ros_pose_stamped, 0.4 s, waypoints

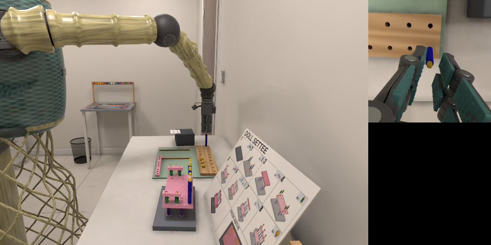R 864 182 126, 0 0 -100, 47 88 0, 20. Base. Camera 412 -1042 493, 25 94 -25, 97 -25 0
pose: {position: {x: 0.8642, y: 0.1815, z: 0.1259}, orientation: {x: -0.242, y: -0.970, z: 0.001, w: 0.001}}
gripper: {position: 0.0200}
base: {forward: 0.0000, left: 0.0000, turn_left: 0.000}

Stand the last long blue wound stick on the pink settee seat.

pose: {position: {x: 0.8654, y: 0.1804, z: 0.0816}, orientation: {x: -0.242, y: -0.970, z: 0.000, w: 0.001}}
